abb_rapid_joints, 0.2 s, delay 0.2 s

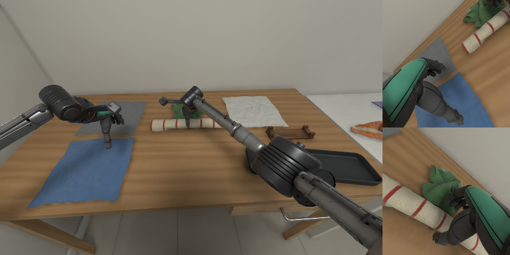R joints 63 -2 -55 47 17 -60 43, 673 16 914, 6 0 -100, 100 4 6, 69, tips 15 5 124, 21 89 126, 4 89 125, -12 89 122, -27 91 108. L joints 39 64 -37 117 48 -73 42, 495 271 997, -1 1 -100, -100 0 1, 96, tips 16 13 123, 21 -106 124, 4 -107 125, -13 -107 122, -28 -104 102. Torso joints 323. Base. Head 0 40. Camera 107 0 1385, 73 0 -68, 0 -100 0
T_ROB_R: MoveAbsJ [62.7,-1.8,-54.5,47.0,17.5,-60.0,42.6], vmax, fine, tool0;
T_ROB_R: g_MoveTo 68.6;
T_ROB_R: Set_thumb [15.4,5.1,124.4];
T_ROB_R: Set_index [21.0,88.6,125.7];
T_ROB_R: Set_middle [4.2,88.8,125.2];
T_ROB_R: Set_ring [-12.3,89.3,121.6];
T_ROB_R: Set_little [-27.4,91.1,108.4];
T_ROB_L: MoveAbsJ [38.6,64.0,-37.1,117.0,47.6,-72.9,42.0], vmax, fine, tool0;
T_ROB_L: g_MoveTo 96.0;
T_ROB_L: Set_thumb [15.7,12.5,122.9];
T_ROB_L: Set_index [21.4,-106.0,123.9];
T_ROB_L: Set_middle [4.3,-106.8,125.1];
T_ROB_L: Set_ring [-12.6,-106.7,121.8];
T_ROB_L: Set_little [-28.2,-104.4,102.2];
Set_torso [323.0];
Set_base [0.0,0.0,0.0];
Set_head [0.0,40.1];

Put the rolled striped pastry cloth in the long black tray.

T_ROB_R: MoveAbsJ [64.6,-2.6,-62.8,40.6,22.3,-53.8,46.3], vmax, fine, tool0;
T_ROB_R: g_MoveTo 69.0;
T_ROB_R: Set_thumb [15.4,5.0,124.3];
T_ROB_R: Set_index [21.0,88.8,125.7];
T_ROB_R: Set_middle [4.2,89.3,125.3];
T_ROB_R: Set_ring [-12.4,89.1,121.6];
T_ROB_R: Set_little [-27.4,91.2,108.4];
T_ROB_L: MoveAbsJ [38.7,64.1,-37.0,117.1,47.7,-73.0,42.0], vmax, fine, tool0;
T_ROB_L: Set_thumb [15.4,12.6,122.8];
T_ROB_L: Set_index [21.3,-105.8,124.0];
T_ROB_L: Set_middle [4.2,-107.0,125.1];
T_ROB_L: Set_ring [-12.7,-106.5,121.8];
T_ROB_L: Set_little [-28.6,-104.6,101.6];
Set_base [-0.1,0.0,0.0];
